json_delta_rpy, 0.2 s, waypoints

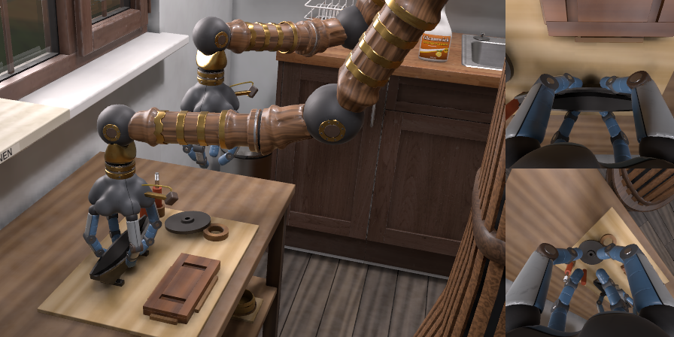R 584 -56 184, 0 0 -100, 0 100 0, 45, tips 0 -32 179, 32 0 179, 0 32 179, -32 0 179. L 684 197 55, 0 0 -100, -71 70 0, 53, tips 0 40 177, 34 2 178, -1 -33 178, -33 -1 178. Base. Camera 132 1279 821, 23 -88 -43, -96 -27 5

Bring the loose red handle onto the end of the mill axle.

{"right": {"position": {"x": 0.0, "y": 0.0, "z": 0.1}, "thumb": {"thumb_x": 0.0, "thumb_y": 0.5, "thumb_z": -0.3}, "index": {"index_x": 0.2, "index_y": 0.0, "index_z": -0.3}, "middle": {"middle_x": 0.0, "middle_y": 0.2, "middle_z": -0.3}, "ring": {"ring_x": -0.2, "ring_y": 0.0, "ring_z": -0.3}}, "left": {"position": {"x": 0.8, "y": -0.1, "z": 2.6}, "rotation": {"roll": -0.1, "pitch": 0.0, "yaw": 0.0}, "grip": 0.19, "thumb": {"thumb_x": 0.0, "thumb_y": -7.0, "thumb_z": -2.4}, "index": {"index_x": -11.3, "index_y": -2.5, "index_z": -4.5}, "middle": {"middle_x": 1.7, "middle_y": 10.9, "middle_z": -4.6}, "ring": {"ring_x": 11.2, "ring_y": 1.7, "ring_z": -4.8}}}
